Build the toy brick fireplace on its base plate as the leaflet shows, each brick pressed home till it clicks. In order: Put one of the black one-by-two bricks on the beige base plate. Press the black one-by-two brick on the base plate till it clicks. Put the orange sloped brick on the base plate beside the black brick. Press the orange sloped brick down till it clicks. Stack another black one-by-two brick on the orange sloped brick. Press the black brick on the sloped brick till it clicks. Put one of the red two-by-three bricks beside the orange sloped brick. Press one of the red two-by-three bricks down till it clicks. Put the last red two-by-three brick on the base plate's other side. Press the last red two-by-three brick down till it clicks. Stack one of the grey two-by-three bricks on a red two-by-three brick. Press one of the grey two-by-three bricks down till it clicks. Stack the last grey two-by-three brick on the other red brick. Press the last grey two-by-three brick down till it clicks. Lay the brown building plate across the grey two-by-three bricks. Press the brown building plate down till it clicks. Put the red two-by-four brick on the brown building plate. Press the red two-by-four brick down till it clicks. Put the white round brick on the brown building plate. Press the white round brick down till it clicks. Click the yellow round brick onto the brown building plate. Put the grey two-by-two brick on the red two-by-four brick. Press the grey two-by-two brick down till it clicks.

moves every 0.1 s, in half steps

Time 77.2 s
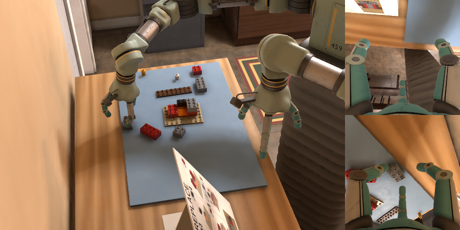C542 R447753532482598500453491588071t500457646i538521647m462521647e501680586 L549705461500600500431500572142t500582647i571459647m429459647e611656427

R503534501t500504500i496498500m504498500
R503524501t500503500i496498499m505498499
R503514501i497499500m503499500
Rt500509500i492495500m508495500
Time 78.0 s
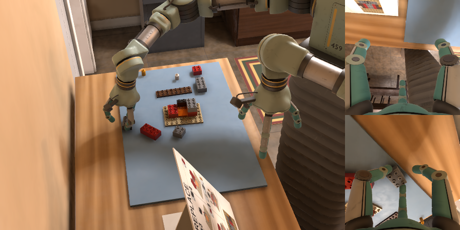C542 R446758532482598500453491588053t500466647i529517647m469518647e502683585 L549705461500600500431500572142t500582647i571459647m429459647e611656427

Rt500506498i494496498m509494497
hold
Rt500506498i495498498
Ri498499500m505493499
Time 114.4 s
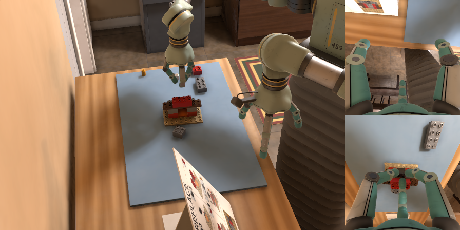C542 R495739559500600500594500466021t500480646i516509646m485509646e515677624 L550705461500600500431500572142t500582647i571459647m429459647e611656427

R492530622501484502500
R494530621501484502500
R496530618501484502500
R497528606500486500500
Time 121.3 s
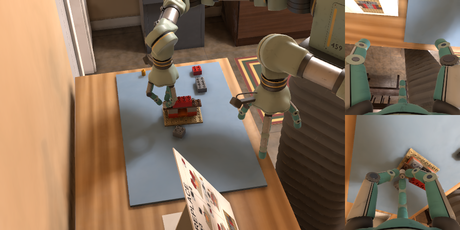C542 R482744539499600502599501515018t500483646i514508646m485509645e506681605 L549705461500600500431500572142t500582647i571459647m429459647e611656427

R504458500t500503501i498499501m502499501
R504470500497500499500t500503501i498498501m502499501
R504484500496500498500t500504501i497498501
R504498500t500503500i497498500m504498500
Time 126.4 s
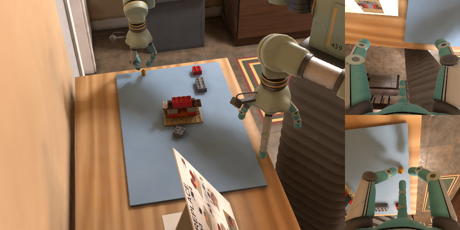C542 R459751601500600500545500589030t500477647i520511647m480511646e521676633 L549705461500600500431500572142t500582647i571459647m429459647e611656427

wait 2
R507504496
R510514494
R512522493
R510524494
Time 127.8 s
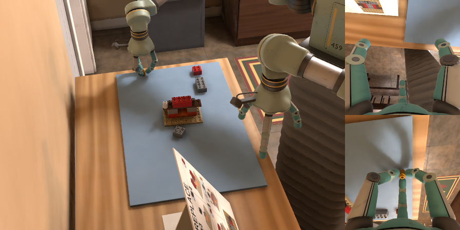C542 R460759600500600500545500589014t500484646i513508646m487508645e520677632 L549705461500600500431500572142t500582647i571459647m429459647e611656427

Rt500525485i470483476m530483477
Rt500524485i471483476m529483477
Ri472484477m528484478
Rt500523486
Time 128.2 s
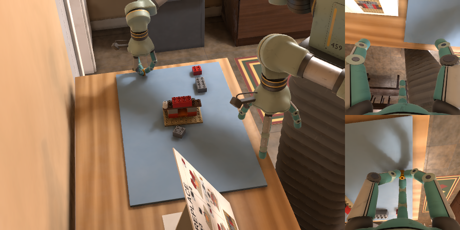C542 R460759600500600500545500589009t500487644i510506644m489506644e520677632 L549705461500600500431500572142t500582647i571459647m429459647e611656427

hold
R504494500m528483478
R504482500
R509466495
R522458478
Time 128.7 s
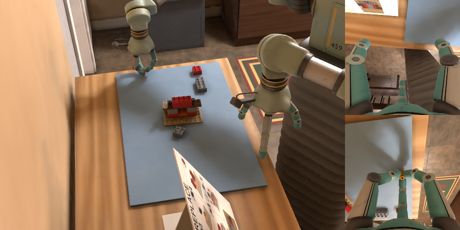C542 R460757600500600500545500589009t500487644i510506644m489506644e520677633 L549705461500600500431500572142t500582647i571459647m429459647e611656427

R539458456
R560464433
R576468417
R587470406
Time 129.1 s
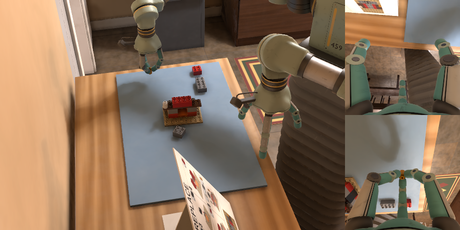C542 R469751590499600500545500589009t500487644i510506644m489506644e522675635 L549705461500600500431500572142t500582647i571459647m429459647e611656427

R590470400
R590470400
R590470400
R591470401
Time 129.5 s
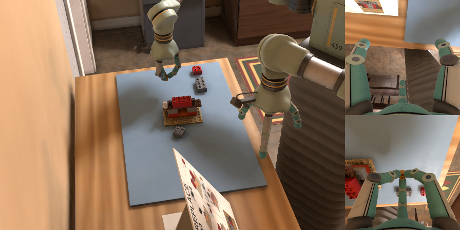C542 R484746573499600500545500589009t500487644i510506644m489506644e521675633 L549705461500600500431500572142t500582647i571459647m429459647e611656427

R591472401e465504456
R591472401
R589472402
R583478408
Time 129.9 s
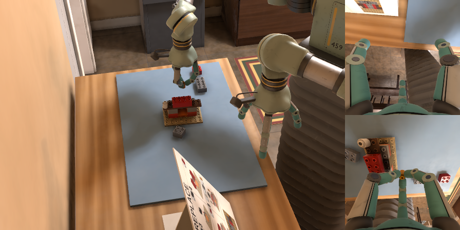C542 R499742557499600500545500589009t500487644i510506644m489506644e515676625 L549705461500600500431500572142t500582647i571459647m429459647e611656427

R574486420
R553504444
R532518468
R515520487
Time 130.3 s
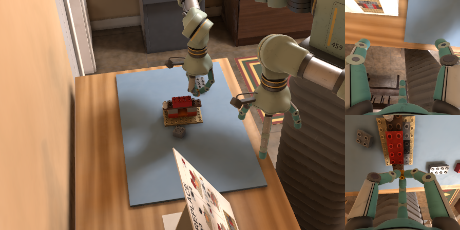C542 R509742546499600500545500589009t500487644i510506644m489506644e510679616 L549705461500600500431500572142t500582647i571459647m429459647e611656427

R507512496
hold
hold
hold
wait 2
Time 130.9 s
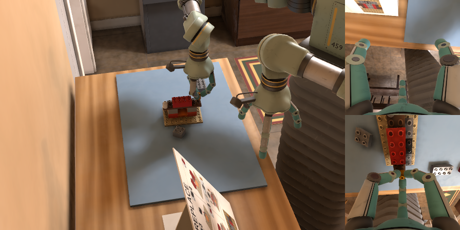C542 R510743545500600500545500589009t500487644i510506644m489506644e510679615 L549705461500600500431500572142t500582647i571459647m429459647e611656427

hold
R503500501498500501500
R503502501499500503500
R503504501
R503506501499500503500
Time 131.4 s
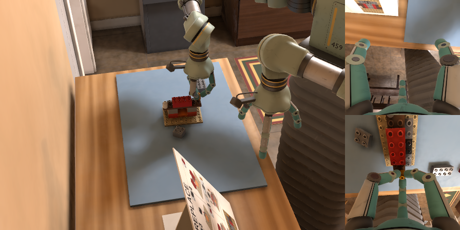C542 R510744545499600500545501589009t500487644i510506644m489506644e510680616 L549705461500600500431500572142t500582647i571459647m429459647e611656427

R503506501
R503506501
R503504501
R503504501
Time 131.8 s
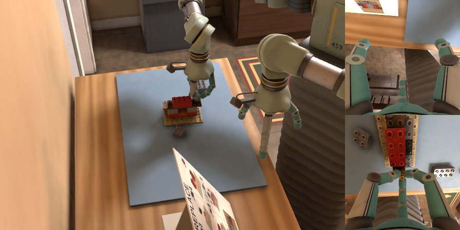C542 R510745545498600499545501589009t500487644i510506644m489506644e510680616 L549705461500600500431500572142t500582647i571459647m429459647e611656427

hold
hold
hold
R502502499t500518490i478487485m522486484
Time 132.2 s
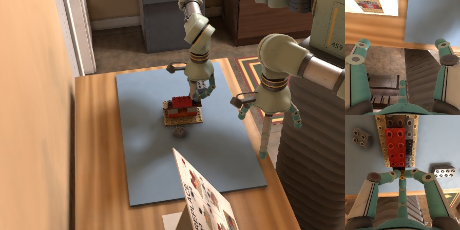C542 R510746545498600499545501589009t500487644i510506644m489506644e510680616 L549705461500600500431500572142t500582647i571459647m429459647e611656427

Rt500506497i492495496m508495496
R502500499t500499500i501500500m499500500
R503494501t500498500i501501500m498501500
R503484501t500498500i502501500m498501500
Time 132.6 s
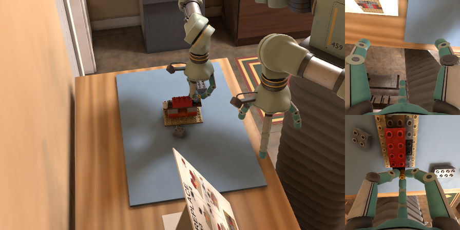C542 R510746545498600499545501589014t500484645i512507645m487508645e510680616 L549705461500600500431500572142t500582647i571459647m429459647e611656427

R504470500
R503460498
R503460498t500500502i500500502m500500502
R503472498501500497500t500501502i499500502
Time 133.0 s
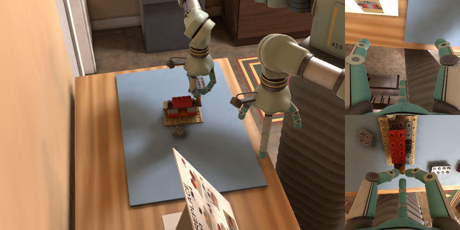C542 R510740545498600499545502589016t500484646i513508646m486508646e510679616 L549705461500600500431500572142t500582647i571459647m429459647e611656427

Rt500502501i498499501m501499501
R503498501t500504500i497498500m503498500
Rt500503499i496497498m504497498
Rt500511494i485491491m515491491
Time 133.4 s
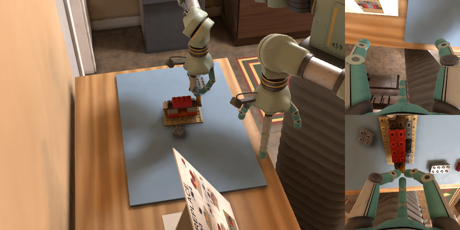C542 R510740545500600500545501589008t500488646i510505646m490506645e510678616 L549705461500600500431500572142t500582647i571459647m429459647e611656427

Rt500502499i497498499m503498499
Rt500509496i489494494m511494494
Rt500503499i496499498m503499498
Rt500499501i500501501m500501501
Rt500498502i502502503m498502503
R502502499t500501502i500500503m499501503
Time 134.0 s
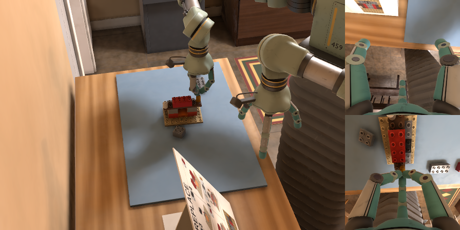C542 R510740545500600500545501589003t500490646i508504646m492505646e510678616 L549705461500600500431500572142t500582647i571459647m429459647e611656427

R504506500i498499501m501499501
R504510500t500504500i496498500m503498500
R504512500t500505500m504498500
R503512501m504498500
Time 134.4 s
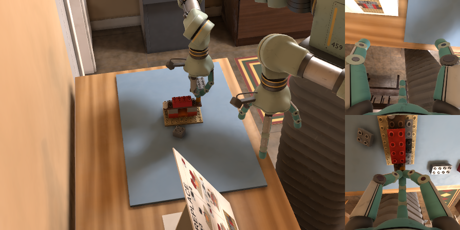C542 R510742545500600500545500589000t500492647i507504648m493504647e510679616 L549705461500600500431500572142t500582647i571459647m429459647e611656427

R502512499t500504498i494496497m505497497
R503512501t500509495i487492493m512493493
R503516501t500507496i490493494m509495494
Ri490494495m509495495
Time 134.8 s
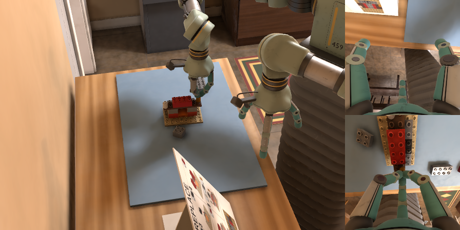C542 R510743545499600499545501589000t500493647i506504647m493504647e510679616 L550705461500600500431500572142t500582647i571459647m429459647e611656427

hold
hold
R504506500e497498495
R504500500i491494495e497496495
R504498500t500503498i495496497m505497497e497494495
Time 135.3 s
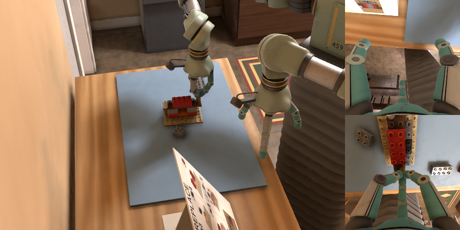C542 R510743545499600500545501589000t500493647i506504647m493504647e510679616 L549705461500600500431500572142t500582647i571459647m429459647e610656427

R504494500t500496499i502501498m498501498
R504482500t500491500i508504500m494504500
R501468495500502500500t500497500i504501500m498502500
R489462469500516500500t500491501i509505501m492505501
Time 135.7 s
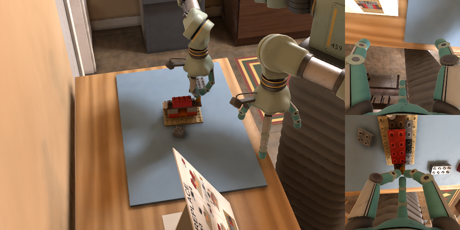C542 R509741545499600500545500589009t500487647i510506646m490506646e510678615 L549705461500600500431500572142t500582647i571459647m429459647e611656427

R475468441500530500500t500485500i514508500m486508500
R460482410500546500500t500480500i518510500m482510500
R451496395500554500500
R454514397500554500500
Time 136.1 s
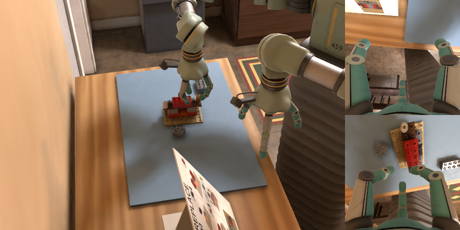C542 R504737532500600500564500577044t500469647i526515647m474515647e505678603 L549705461500600500431500572142t500582647i571459647m429459647e611656427

R460528410500550500500
R471544434500538500500
R479556452499526503500
R489558474499514503500
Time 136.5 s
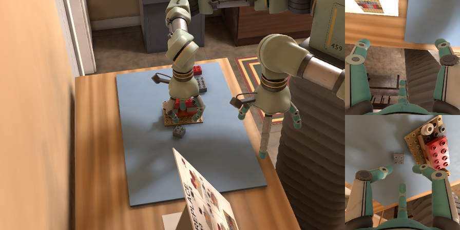C542 R497744519501600500581499559051t500467647i529517647m471517647e502683589 L549705461500600500431500572142t500582647i571459647m429459647e611656427

R496550486
R501530495
hold
R503502501
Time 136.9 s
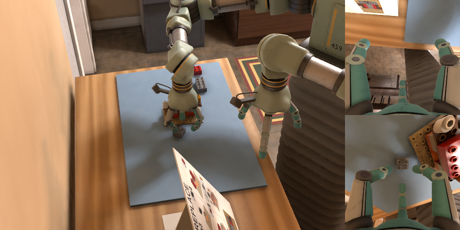C542 R497751517500600500583500556051t500467647i529517647m471517647e502687587 L549705461500600500431500572142t500582647i571459647m429459647e611656427

hold
hold
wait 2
R503510501
R501522502
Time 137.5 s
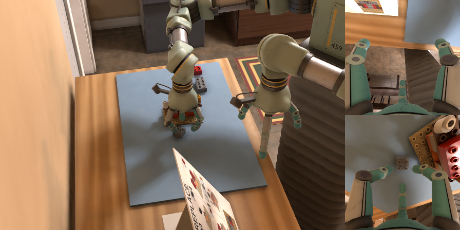C542 R496752517499600500582500557051t500467647i529517647m471517647e503687588 L549705461500600500431500572142t500582647i571459647m429459647e611656427

R501532502
R501532502t500503500i497498500m503498500
R503524501t500504499i495498499m505497499
R504514500t500503500i497499500m503498500
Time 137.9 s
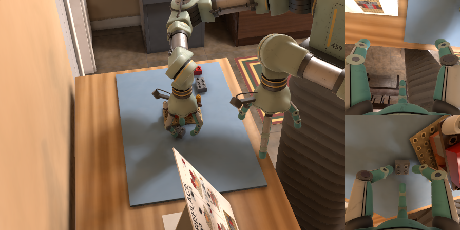C542 R496757518500600500583500556046t500469647i527515647m473515647e503690587 L549705461500600500431500572142t500582647i571459647m429459647e611656427

R503504498t500510500i491495500m508495500
R503500498t500502499i497498499m503499499
Rt500506498i492495497m507496497
R503498501t500499500i500499500m504498500
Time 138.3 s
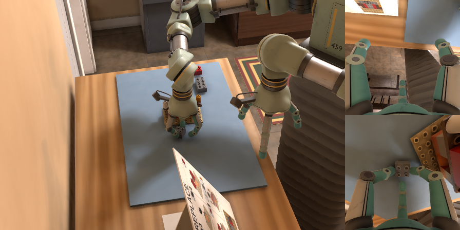C542 R496758517499600500583500557035t500474646i522513646m479512645e503691587 L549705461500600500431500572142t500582647i571459647m429459647e611656427

R503498501t500504500i497498500m503498500
Rt500507499i495496499m504497499
hold
Ri494494497m504498498
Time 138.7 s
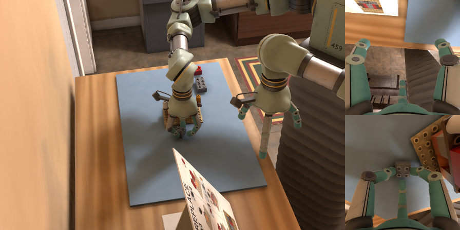C542 R496758517499600500582500557029t500476646i521514646m484509644e503691587 L549705461500600500431500572142t500582647i571459647m429459647e611656427

Ri494493497
R503496501m501500500
R503484501
R503468505500498500500
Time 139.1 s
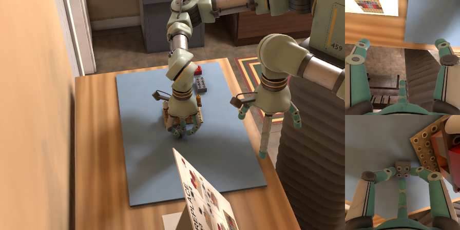C542 R496758518500600500582500557028t500476646i520514646m485509644e503691587 L549705461500600500431500572142t500582647i571459647m429459647e611656427

R505452516500490500500
R506440531500480500500
R509430552500468500500
R511422567500458500500
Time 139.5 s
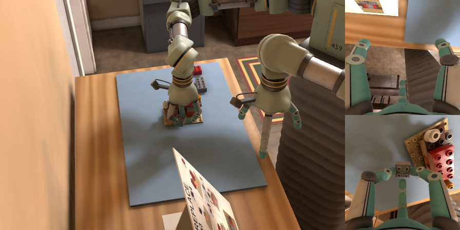C542 R497748523499600500575501567028t500476647i520514646m485509644e503685592 L549705461500600500431500572142t500582647i571459647m429459647e611656427

R513418578500450500500
R513422583500448500500i495492498
R514440580502448499500
R513466571502454499500
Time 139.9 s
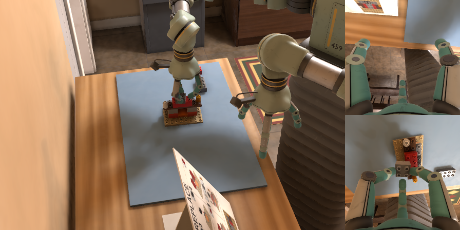C542 R498736537499600500551501586028t500476647i521513647m485509644e506677606 L549705461500600500431500572142t500582647i571459647m429459647e611656427

R510496550502468499500
R506518527500482500500
R503520510
hold
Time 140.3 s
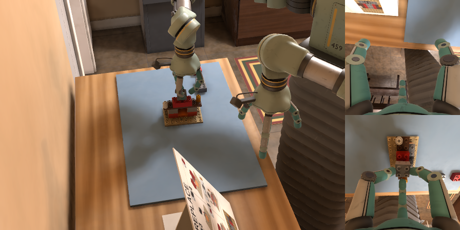C542 R499738542500600500541500591028t500476647i521513647m485509644e508677612 L549705461500600500431500572142t500582647i571459647m429459647e611656427

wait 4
R503498501
hold
Ri496492497
hold
